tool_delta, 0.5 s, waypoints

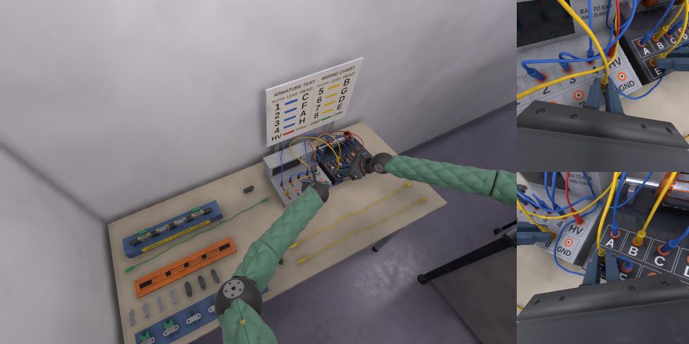R 344 994 688, -62 71 34, 49 1 87, 10. L 216 996 627, 12 71 70, 99 0 -17, 10. Base. Camera 1867, -3 82 57, 100 4 0

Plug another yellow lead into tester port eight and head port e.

R502500498500500499512 L501500498500501500512 B500500500
